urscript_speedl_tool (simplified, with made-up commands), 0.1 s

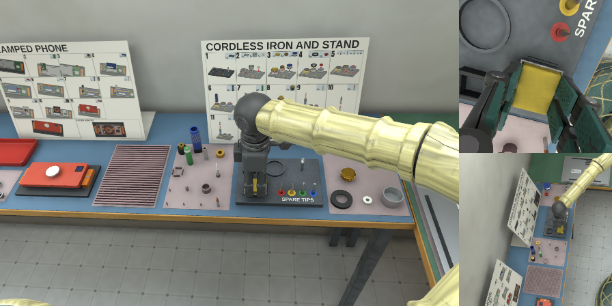R 15 705 531, -1 100 0, -8 0 -100, 41. Camera 755, -5 74 67, 100 7 0

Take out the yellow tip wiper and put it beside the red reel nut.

speedl(in_tool([-0.003, -0.003, -0.040, 0.00, 0.00, 0.00]), a=5)
rq_move(183)
